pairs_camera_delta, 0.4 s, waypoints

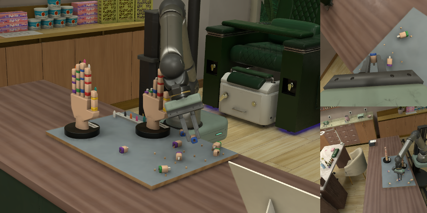R 100 90 1610, 28 96 -7, -96 29 4, 18. Base. Camera 670, 3 -95 -30

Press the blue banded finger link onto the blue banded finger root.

position x=-43 y=-44 z=+16 rotation rx=+6.4 ry=+22.7 rz=-10.2 grip=-18
